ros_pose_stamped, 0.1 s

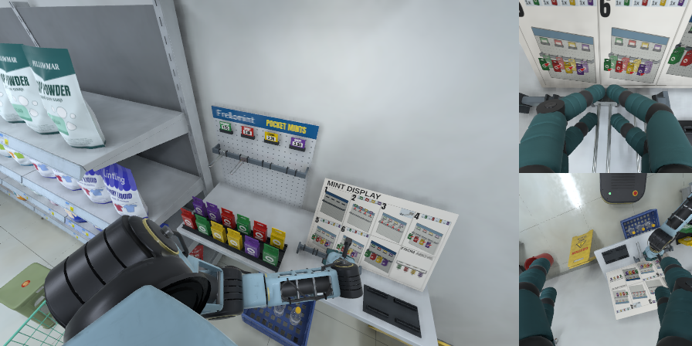R 375 -171 592, 0 0 -100, 0 100 0, 112, tips 19 -66 131, 19 66 131, -19 66 131, -19 -66 131. L 544 97 84, 62 23 -75, 34 -94 0, 0, tips 19 9 131, 19 -8 131, -19 -16 133, -19 13 131. Base. Head 45 40. Camera 113 59 762, 54 54 -64, 71 -71 0
right_pose: {position: {x: 0.3748, y: -0.1711, z: 0.5921}, orientation: {x: -0.001, y: -1.000, z: -0.001, w: 0.000}}
right_gripper: {position: 0.1117}
right_thumb: {thumb_x: 0.0186, thumb_y: -0.0659, thumb_z: 0.1311}
right_index: {index_x: 0.0186, index_y: 0.0657, index_z: 0.1312}
right_middle: {middle_x: -0.0186, middle_y: 0.0657, middle_z: 0.1312}
right_ring: {ring_x: -0.0186, ring_y: -0.0657, ring_z: 0.1312}
left_pose: {position: {x: 0.5436, y: 0.0969, z: 0.0841}, orientation: {x: -0.921, y: -0.161, z: -0.349, w: 0.063}}
left_gripper: {position: 0.0004}
left_thumb: {thumb_x: 0.0187, thumb_y: 0.0085, thumb_z: 0.1309}
left_index: {index_x: 0.0186, index_y: -0.0081, index_z: 0.1309}
left_middle: {middle_x: -0.0186, middle_y: -0.0164, middle_z: 0.1329}
left_ring: {ring_x: -0.0186, ring_y: 0.0131, ring_z: 0.1314}
base: {forward: 0.0000, left: 0.0000, turn_left: 0.000}
head: {pan: 0.786, tilt: 0.697}

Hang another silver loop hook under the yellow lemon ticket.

right_pose: {position: {x: 0.3748, y: -0.1709, z: 0.5921}, orientation: {x: -0.001, y: -1.000, z: -0.001, w: 0.000}}
right_thumb: {thumb_x: 0.0186, thumb_y: -0.0658, thumb_z: 0.1312}
left_pose: {position: {x: 0.5438, y: 0.0971, z: 0.1125}, orientation: {x: -0.921, y: -0.161, z: -0.349, w: 0.063}}
left_thumb: {thumb_x: 0.0187, thumb_y: 0.0084, thumb_z: 0.1309}
left_index: {index_x: 0.0186, index_y: -0.0080, index_z: 0.1309}
left_middle: {middle_x: -0.0186, middle_y: -0.0076, middle_z: 0.1301}
left_ring: {ring_x: -0.0186, ring_y: 0.0026, ring_z: 0.1273}
head: {pan: 0.784, tilt: 0.697}
